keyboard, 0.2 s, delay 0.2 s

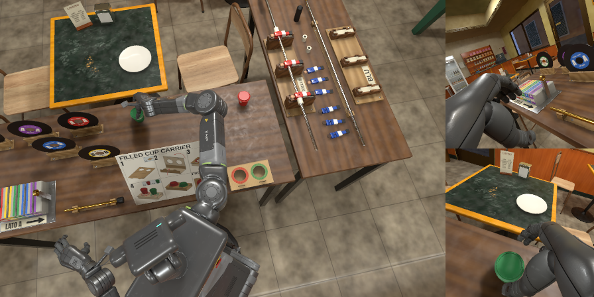R -407 1247 682, -43 90 -8, -17 0 99, 79, tips 15 0 124, 23 94 125, 6 94 125, -10 40 67, -21 39 60. L -563 1187 67, -40 77 50, 78 57 -25, 66, tips 14 -6 124, 21 -87 125, 4 -87 125, -12 -88 122, -27 -90 109. Base. Camera 1357, 1 93 36, 100 -1 0

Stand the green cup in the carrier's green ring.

R> a5 f19 x2
